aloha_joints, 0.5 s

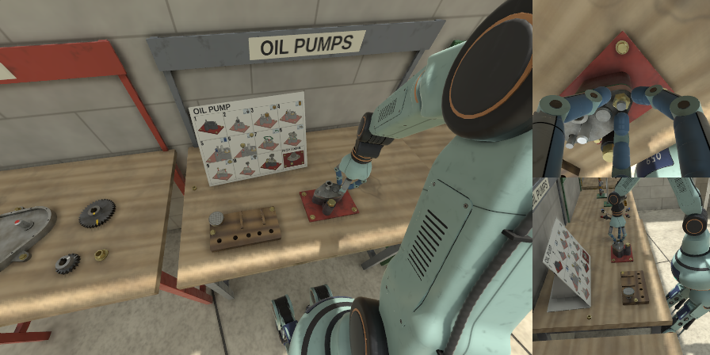R joints 26 13 119 6 40 137, 351 -175 79, 1 0 -100, -97 -23 0, 26, tips 0 -21 147, 18 10 147, -18 11 147. Torso joints 243. Base. Camera 47 191 633, 59 -16 -79, -25 -97 0
[0.448, 0.220, 2.079, 0.107, 0.691, 2.387, 0.18, 0.000, -0.021, 0.147, 0.018, 0.010, 0.147, -0.018, 0.011, 0.147, 0.243, 0.000, 0.000, 0.000]

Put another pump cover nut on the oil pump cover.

[0.424, 0.142, 2.075, 0.096, 0.761, 2.398, 0.23, 0.000, -0.024, 0.147, 0.021, 0.012, 0.147, -0.021, 0.012, 0.147, 0.243, 0.000, 0.000, 0.000]
